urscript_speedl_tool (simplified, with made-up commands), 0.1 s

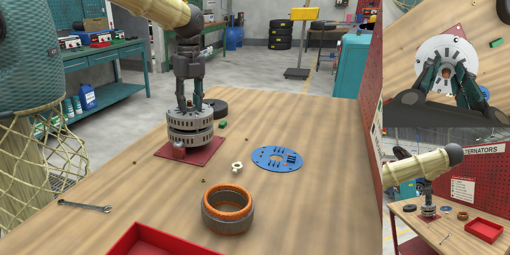R -15 276 754, -2 100 -1, 94 2 33, 34. Camera 424, -2 42 91, 100 4 0

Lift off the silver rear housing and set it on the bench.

speedl(in_tool([0.003, -0.009, -0.013, 0.00, 0.00, 0.00]), a=5)
rq_move(213)
